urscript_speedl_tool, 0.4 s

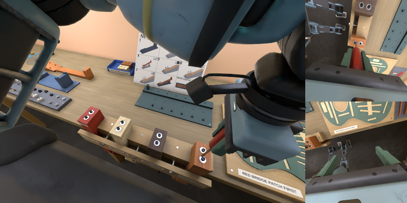R 404 145 -38, 0 100 0, 94 0 -34, 110. L 139 229 91, -1 100 0, 39 0 92, 26. Base. Head 20 48. Camera 448, 0 74 67, 100 0 0

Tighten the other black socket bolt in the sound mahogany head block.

speedl(in_tool([0.000, 0.000, 0.000, 0.00, 0.00, 0.00]), a=5) # right
rq_move(0) # right
speedl(in_tool([0.002, 0.004, 0.000, 0.00, -0.02, -1.89]), a=5) # left
rq_move(255) # left
set_base([0.000, 0.000, 0.000])
set_head([0.00, 0.00])
